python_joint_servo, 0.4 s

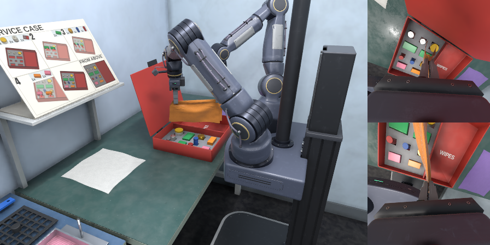R joints -17 7 16 129 -27 60 25, 288 -129 216, 4 -8 -100, 42 -90 8, 3. L joints -19 44 23 84 -33 67 79, 466 -44 215, 3 -7 -100, 43 -90 8, 3. Torso joints 485. Base. Camera -101 1014 657, 41 -81 -42, -90 -44 -3
right.servo_j([-0.304, 0.119, 0.275, 2.252, -0.479, 1.039, 0.437])
right.gripper.move(0.003)
left.servo_j([-0.335, 0.776, 0.404, 1.466, -0.571, 1.167, 1.378])
left.gripper.move(0.003)
torso.move(0.485)
base.move(0.000, 0.000, 0.000)

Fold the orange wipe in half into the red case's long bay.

right.servo_j([-0.220, 0.031, 0.188, 2.293, -0.526, 1.059, 0.477])
right.gripper.move(0.005)
left.servo_j([-0.460, 0.977, 0.446, 1.212, -0.601, 1.221, 1.260])
left.gripper.move(0.002)
